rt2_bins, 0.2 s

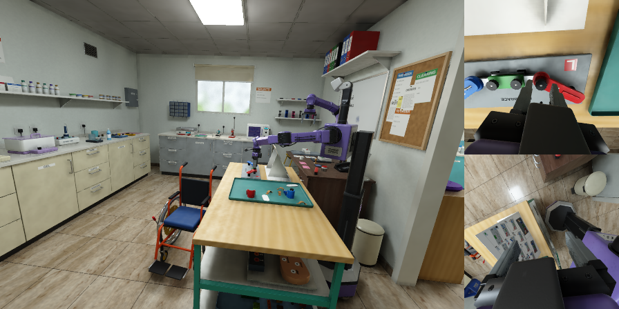R 361 -200 461, 0 0 -100, -94 -35 0, 94. L 596 284 82, 1 -1 -100, -33 94 -1, 37. Base. Camera -232 1651 523, 61 -76 -22, -78 -63 5

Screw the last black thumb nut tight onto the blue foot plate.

0 128 128 128 128 128 128 0 128 128 131 128 128 128 155 128 128 128
